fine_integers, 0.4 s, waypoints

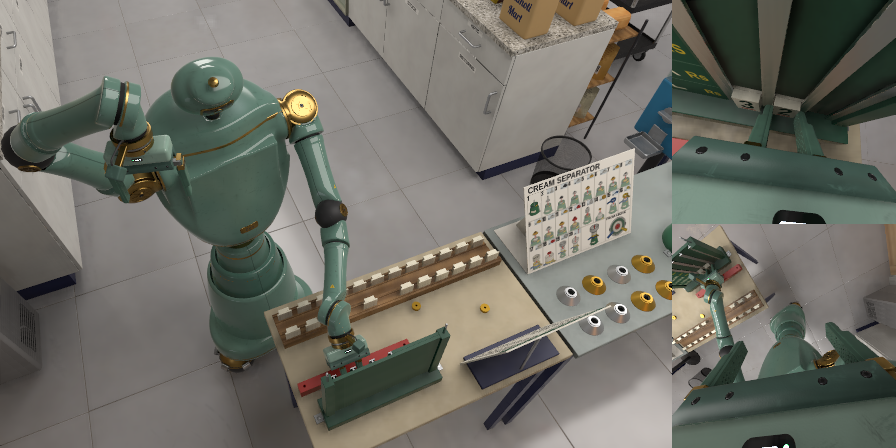R 339 -221 633, 5 -1 -100, -43 -90 -2, 110. L 705 22 55, 71 -12 -70, -17 -98 0, 31. Base. Camera 1067 -273 1364, -51 33 -79, 54 84 0
33869,-22147,63282,-30606,6854,-829,11000,70545,2184,5478,28228,-2462,11936,3060,0,0,0

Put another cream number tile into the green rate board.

33833,-22119,63287,-30605,6853,-830,11000,70427,2283,5126,28311,-2491,11836,4260,-1,-16,-1
